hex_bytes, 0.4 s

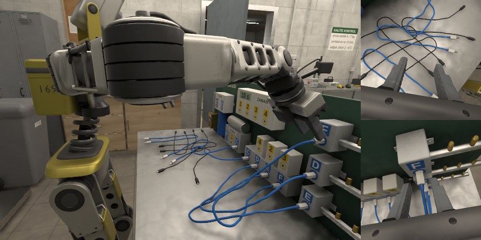R 323 153 426, 65 75 14, 21 0 -98, 34. L -62 218 1016, 43 79 -43, -71 0 -70, 46. Base. Camera 445, 0 29 96, 100 -1 0

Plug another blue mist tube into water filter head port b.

5038B450490E7A16D5A5590D9A5BA749F859C35942800800800
